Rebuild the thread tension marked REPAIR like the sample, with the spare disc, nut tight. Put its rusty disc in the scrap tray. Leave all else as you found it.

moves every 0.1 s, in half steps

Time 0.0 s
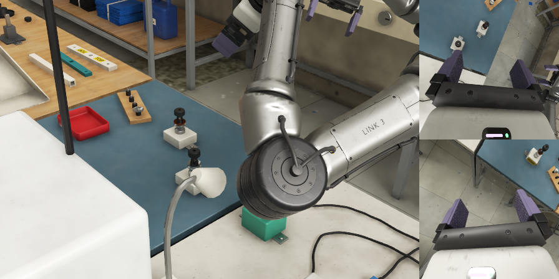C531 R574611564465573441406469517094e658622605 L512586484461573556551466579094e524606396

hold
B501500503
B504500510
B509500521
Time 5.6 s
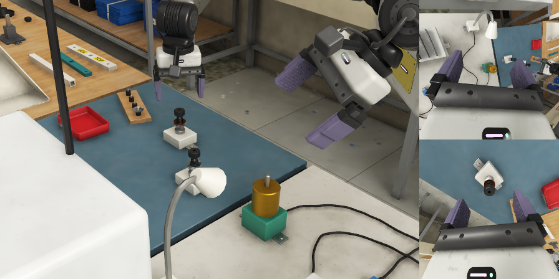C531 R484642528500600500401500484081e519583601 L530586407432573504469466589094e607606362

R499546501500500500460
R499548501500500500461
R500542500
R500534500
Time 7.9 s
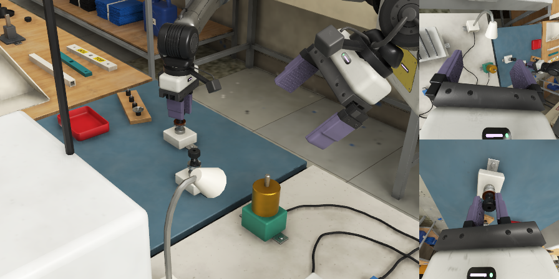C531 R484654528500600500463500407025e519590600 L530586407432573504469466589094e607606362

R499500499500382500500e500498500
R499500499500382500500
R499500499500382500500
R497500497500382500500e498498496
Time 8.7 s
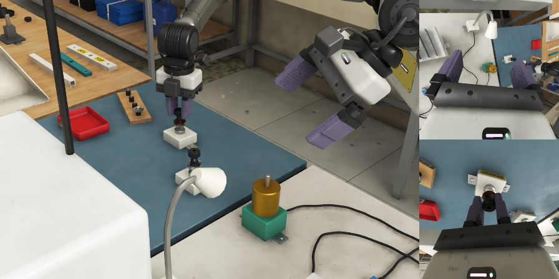C531 R484654529500600500596500471025e519590600 L530586407432573504469466589094e607606362

R498500496500382500500
R498500496500382500500e498500496
R500500497500382500500
R501500496501382499500
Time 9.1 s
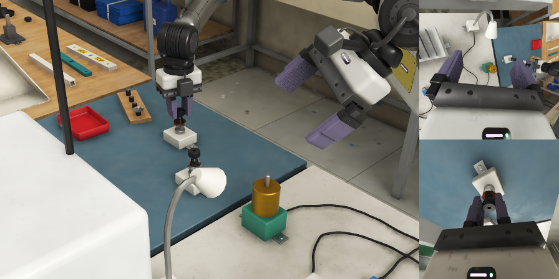C531 R484654529500600500586500551025e519589600 L530586407432573504469466589094e607606362

R501500496501380499500e498494496
R501500496500382500500
R501500496500382500500
R503500497500382500500e498498496
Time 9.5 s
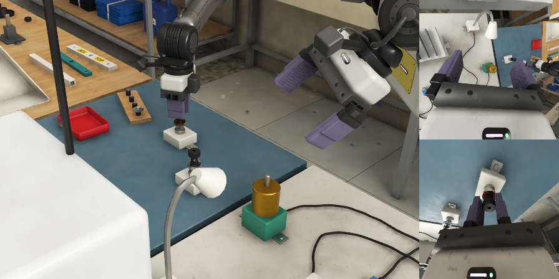C531 R483654529500600500530500595025e519589600 L530586407432573504469466589094e607606362

R503500497500382500500
R503500497500382500500
R501500499500380500500
R501500499501388501510e500496500
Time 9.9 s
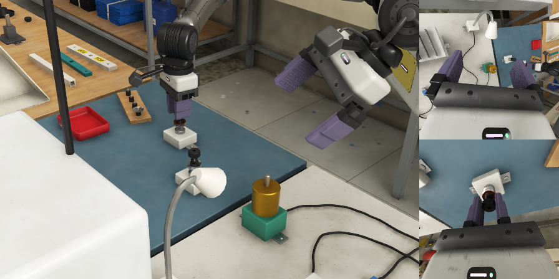C531 R484654528500600500441500581025e519589600 L530586407432573504469466589094e607606362

R501500499501428501500
hold
R503500500501496499500
hold
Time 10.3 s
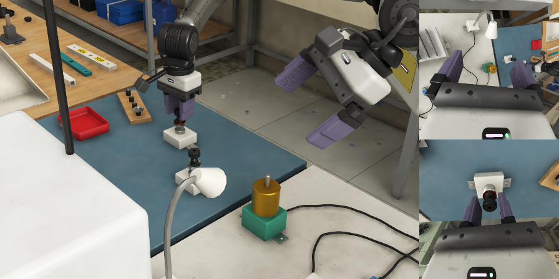C531 R484654528500600500425500566035e518589600 L530586407432573504469466589094e607606362

R499500501500500500500
hold
hold
hold
R500500500500546500500
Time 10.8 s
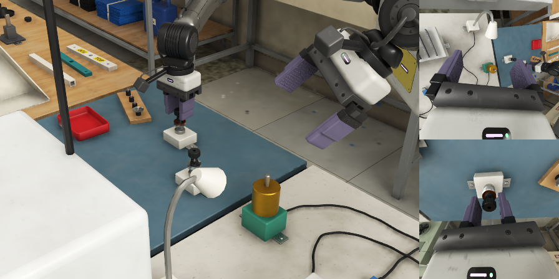C531 R484654528500600500425500566035e518589600 L530586407432573504469466589094e607606362

R500500500500592500500
R500500500500616500500e500498500
R500500500500618500500
R500498500500618500500
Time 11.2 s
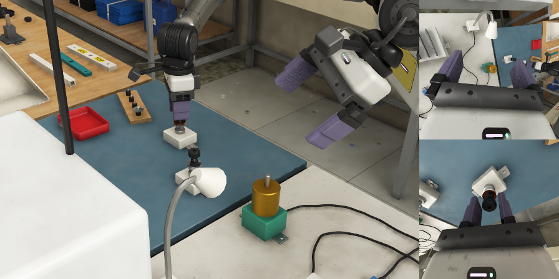C531 R484653528500600500487500599035e518589600 L530586407432573504469466589094e607606362

R500500500500618500500e500502500
R500500500500618500500
R500500500500618500500e500498500
R500502500500618500500
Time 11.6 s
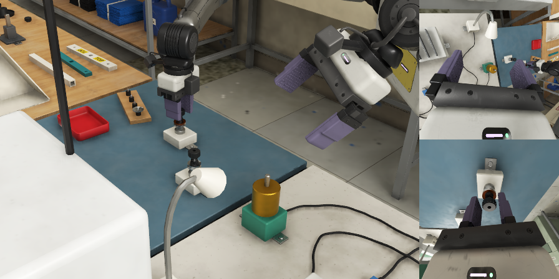C531 R484654528500600500565500576035e519589600 L530586407432573504469466589094e607606362

R500500500501618501500e500496500
R500500500500618500500
R500498500500618500500
R500500500500618500500e500498500
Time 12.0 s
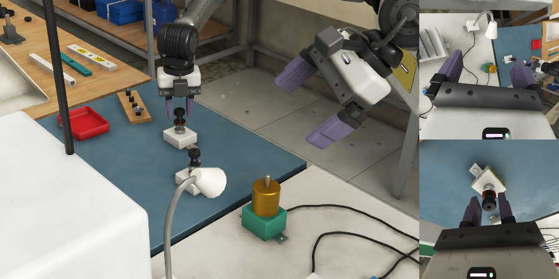C531 R484654528500600500600500504035e519590600 L530586407432573504469466589094e607606362

R500500500500618500500
R500500500499618501500
R500502500500618500500e500500500
R500500500500618500500
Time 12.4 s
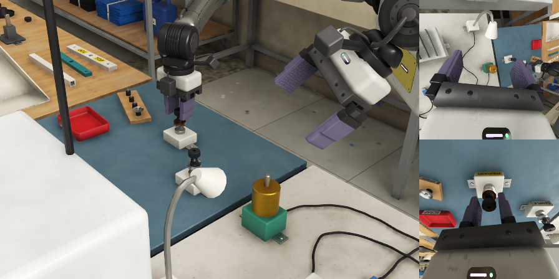C531 R484654528500600500570500429035e519590600 L530586407432573504469466589094e607606362

R499500499500618500500
R500500500500618500500e500504500
R500500500500618500500
R500500500500618500500e500496500
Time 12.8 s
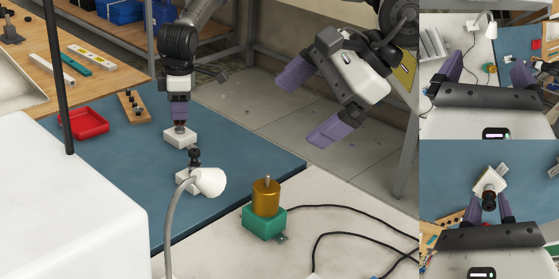C531 R484654528500600500495500400035e519590600 L530586407432573504469466589094e607606362

R500500500499618501500
R500500500499618501500
R501500501500618500500e500504500
R500500500500618500500
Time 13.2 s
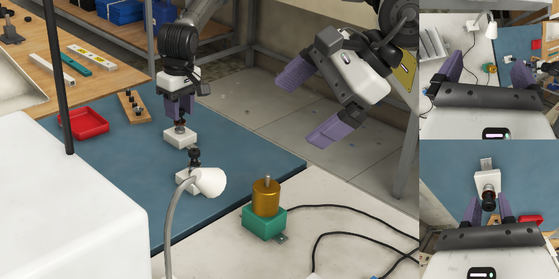C531 R484654528500600500423500437035e519590600 L530586407432573504469466589094e607606362

R500500500500610500500e500500500
R500502500500572500500
R501500501500530500500
hold
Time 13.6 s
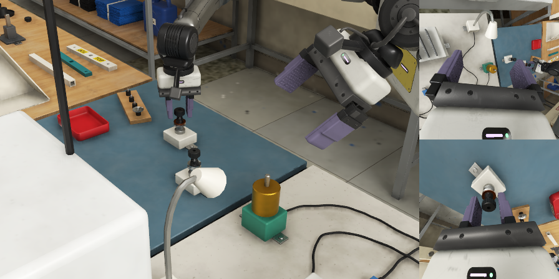C531 R484654528500600500401500484035e519590600 L530586407432573504469466589094e607606362

R500500500500500500486
hold
hold
hold
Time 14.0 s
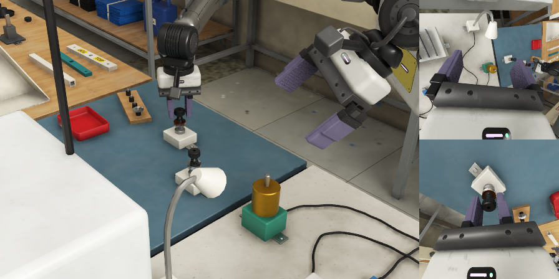C531 R484654528500600500401500484026e519590600 L530586407432573504469466589094e607606362

hold
hold
R500500500500492500500
R500500500500454500500
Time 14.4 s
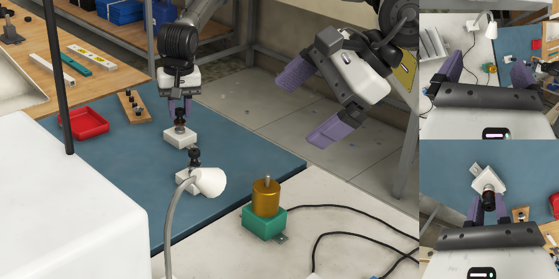C531 R484654528500600500402500480025e519590600 L530586407432573504469466589094e607606362

R500500500500412500500e500498500
R500500500500388500500
R500500500500382500500e500496500
R500500500500382500500
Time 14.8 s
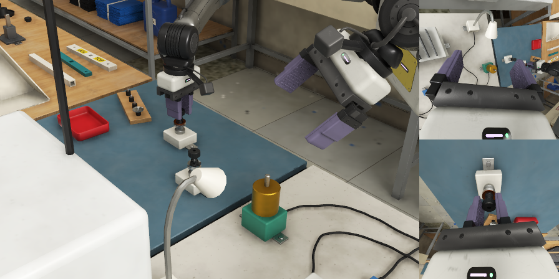C531 R484654528500600500444500417025e519590600 L530586407432573504469466589094e607606362

R500500500500382500500e500496500
R500500500500382500500
R500500500500382500500
R500500500501382499500e500496500
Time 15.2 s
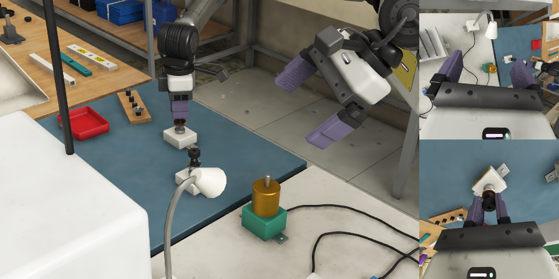C531 R484654528500600500523500403025e519590600 L530586407432573504469466589094e606606363

R500500500501382499500
R500500500500382500500
R500500500500380500500e500498500
R500500500500382500500
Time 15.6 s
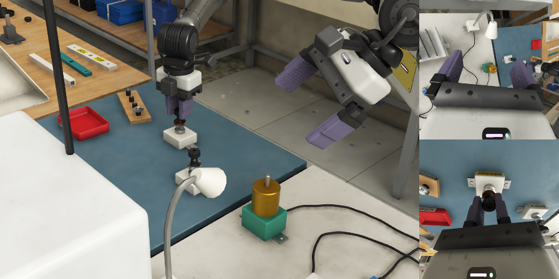C531 R484654528500600500588500452025e519590600 L530586407432573504469466589094e607606362

R500500500500382500500
R500500500500382500500e500496500
R500500500500382500500
R500500500500382500500
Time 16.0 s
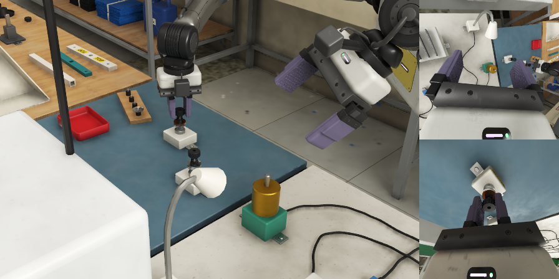C531 R484654528500600500595500532025e519589600 L530586407432573504469466589094e607606362

R500500500500382500500e500498500
R500500500500380500500
R500500500501380501500
R500500500501382501500e500498500
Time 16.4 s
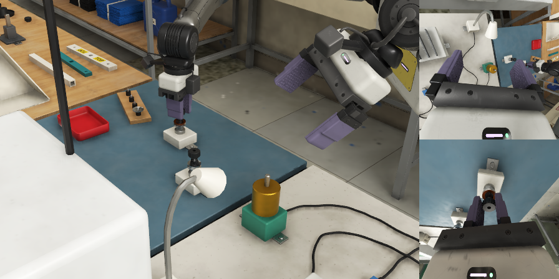C531 R484654528500600500540500592025e519589600 L530586407432573504469466589094e606606363

R500500500500384500500
R500500500501382499500
R500500500501382499500e500496500
R500500500500382500500
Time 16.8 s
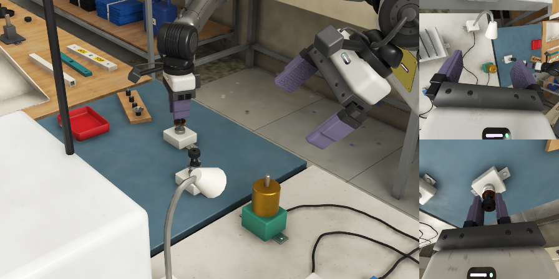C531 R484653528500600500459500591025e519589600 L530587407432573504469466589094e607606362

R500500500500390500510
R500500500500428500500
R500500500500470500500
hold
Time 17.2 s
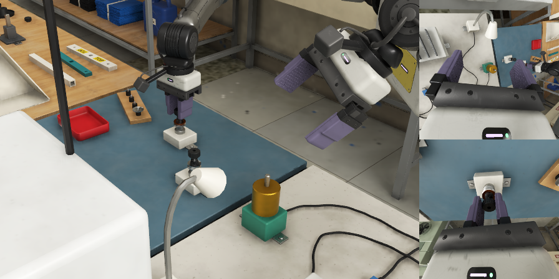C531 R484653528500600500425500566024e519589600 L530586407432573504469466589094e607606362

hold
hold
hold
hold
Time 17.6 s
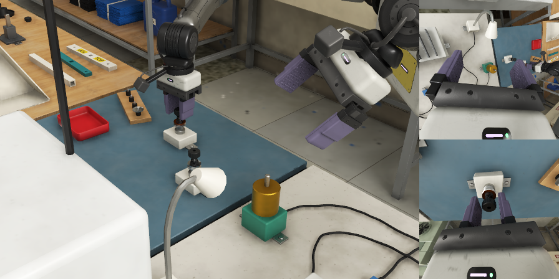C531 R484653528500600500425500566035e519589600 L530586407432573504469466589094e607606362

hold
hold
R500500500500546500500e500492500
R500500500500592500500
R500500500501616501500
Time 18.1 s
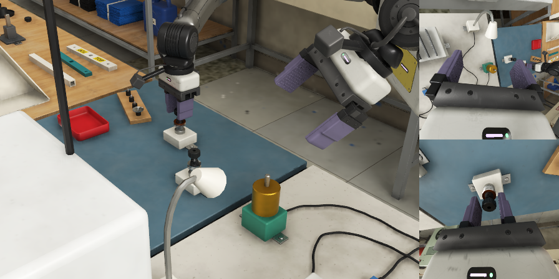C531 R484653528500600500449500586035e519588600 L530586407432573504469466589094e607606362

R500502500500618500500e500500500
R501500499500618500500
R500500500500618500500
R500500500500618500500e500498500
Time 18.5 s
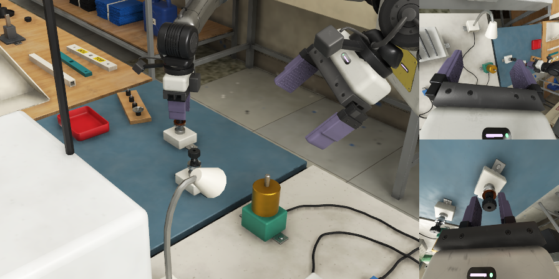C531 R484654528500600500528500596035e519589600 L530586407432573504469466589094e607606362

R500500500500618500500
R500498500500618500500
R500500500500618500500
R500500500500618500500e500498500
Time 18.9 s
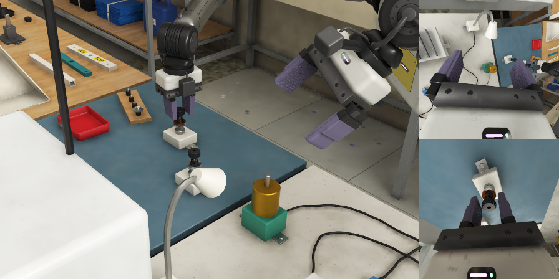C531 R484653528500600500590500544035e519589600 L530586407432573504469466589094e606606363

R500500500500618500500
R499500499500618500500
R500502500500618500500e500500500
R500500500500618500500
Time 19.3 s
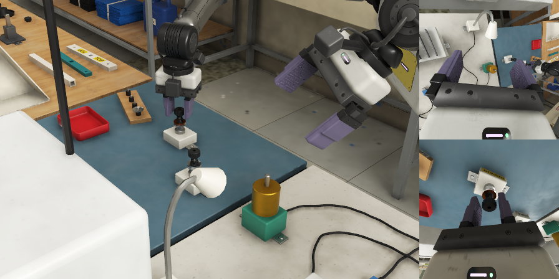C531 R484654528500600500593500463035e519589600 L530586407432573504469466589094e606606363

R500498500500618500500
R500500500500618500500e500504500
R500500500500618500500
R500500500500616500500e500498500
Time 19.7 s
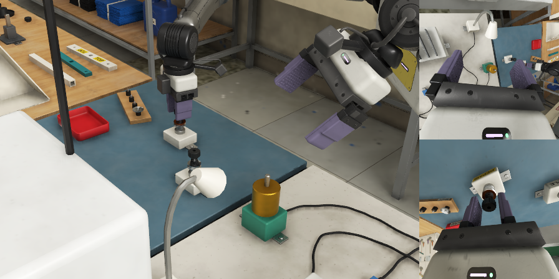C531 R484653528500600500536500407035e519590600 L530586407432573504469466589094e606606363

R500500500500618500500
R500500500500618500500
R500500500500618500500e499498499
R500500500500618500500
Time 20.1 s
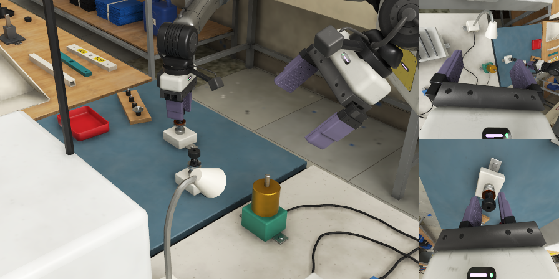C531 R484654528500600500455500411035e519590600 L530586407432573504469466589094e607606362

R500500500499618501500
R500498500499618501500
R500502500500612500500e500498500
R500500500500572500500
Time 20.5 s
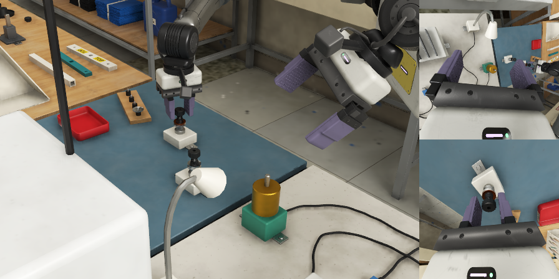C531 R484654528500600500404500471035e519590600 L530586407432573504469466589094e607605362

R500500500500530500500
hold
R500500500500500500486
hold
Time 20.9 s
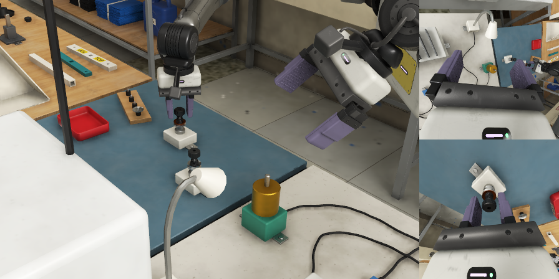C531 R484654528500600500401500484035e519590600 L530586407432573504469466589094e607606362

hold
R500500500
hold
hold
R500500500500492500500
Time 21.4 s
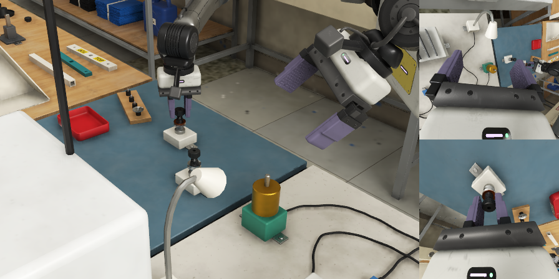C531 R484654528500600500401500484025e519590600 L530586407432573504469466589094e607606362

R500500500500454500500
R500500500500412500500
R500500500500388500500e498498496
R500500500500382500500
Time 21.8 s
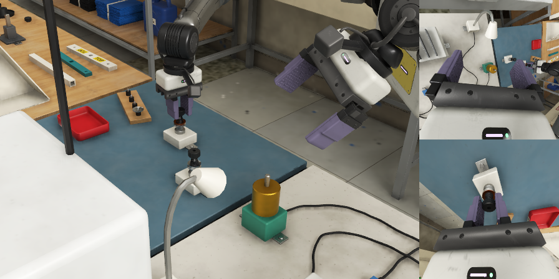C531 R484653528500600500421500438025e519590600 L530586407432573504469466589094e607606362

R500500500500382500500
R500500500501382501500e500498500
R499500499501382501500
R499500499500382500500
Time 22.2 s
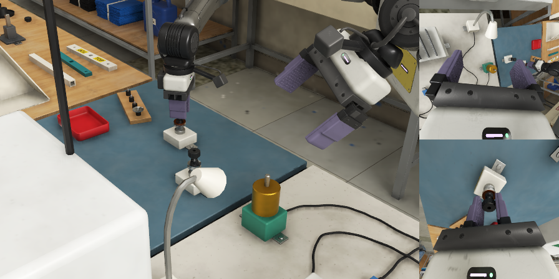C531 R484653528499600500493500400025e519590600 L530586407432573504469466589094e607606362

R499500499501382499500e498496496
R499500499501382499500
R499500499500382500500
R499500499500382500500e500498500
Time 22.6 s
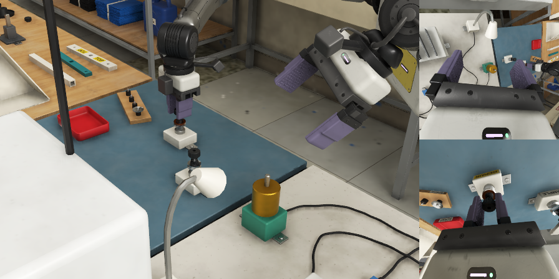C531 R484653529500600500568500427025e519590600 L530586407432573504469466589094e607606362

R499500499500380500500
R499500499500380500500
R500500497500382500500e500494500
R500500497500382500500
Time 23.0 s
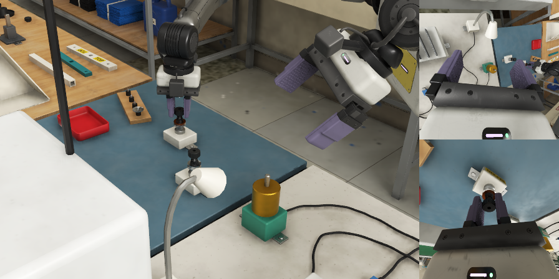C531 R484653529500600500600500502025e519589600 L530586407432573504469466589094e607606362

R500500497500382500500
R500500497500382500500
R501500499500382500500e500498500
R501500499500382500500
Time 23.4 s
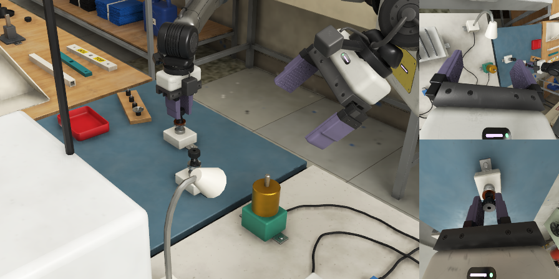C531 R484653529500600500566500575025e519589600 L530586407432573504469466589094e607606362

R501500499500380500500
R501500499500382500500e500498500
R501500499501382499500
R501500499501382499500
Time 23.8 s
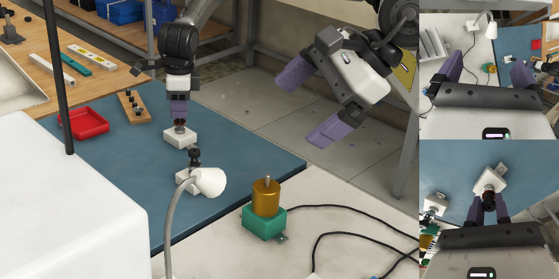C531 R484653528499600500489500599025e519589600 L530586407432573504469466589094e606606363

R501500499501380499500e500498500
R500500500500390500510
R500500500500428500500
hold
